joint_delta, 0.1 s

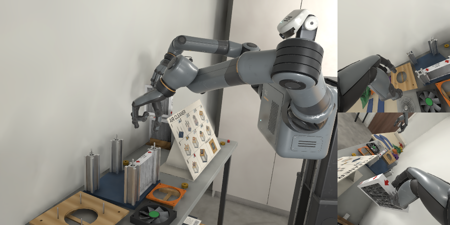R joints 42 109 -35 99 135 -64 -67, 528 -444 358, 23 -11 -97, 41 91 -1, 15, tips 17 30 124, 25 61 125, 6 62 124, -14 60 121. L joints 123 78 -112 128 77 -51 69, 559 119 354, 0 -1 -100, -98 20 0, 31, tips 17 -13 124, 26 -79 125, 6 -43 74, -13 -40 67. Torso joints 746. Base. Camera 502 1084 697, -1 -96 -29, -100 0 6

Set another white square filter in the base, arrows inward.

R520452517550427521596485t501512497i499492498m500499500r500496498 L500500500500500501500500t500500500i500500500m500500500r500500500 B500500500
